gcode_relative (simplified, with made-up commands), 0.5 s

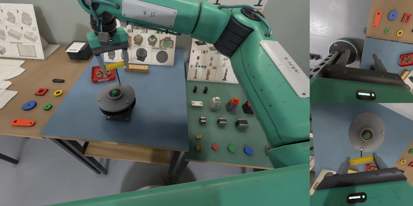R 561 76 189, 1 -1 -100, -28 96 -1, 71. L 401 398 236, 0 0 -100, 96 -27 0, 70. Base. Camera 131 -8 485, 63 -9 -77, -14 -99 0

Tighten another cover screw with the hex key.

T1 G91 G1 X0.3 Y-0.1 Z-8.2 A-0.3 B0.1 C31.3 S61.1
